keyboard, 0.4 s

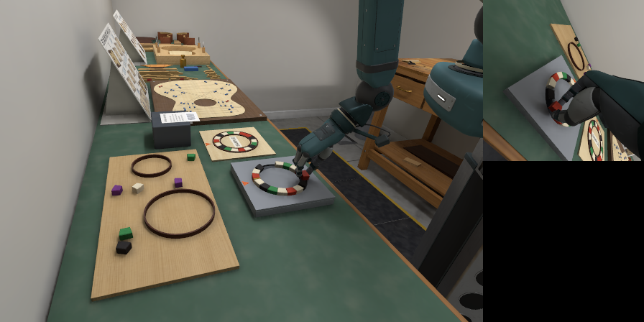R 180 380 605, -11 96 24, -91 0 -41, 5, tips 15 31 125, 16 59 126, 7 44 65. Base. Camera 429, 3 51 86, 100 -6 0

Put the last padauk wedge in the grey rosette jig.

> a2 f1 w13 i2 j1 x5
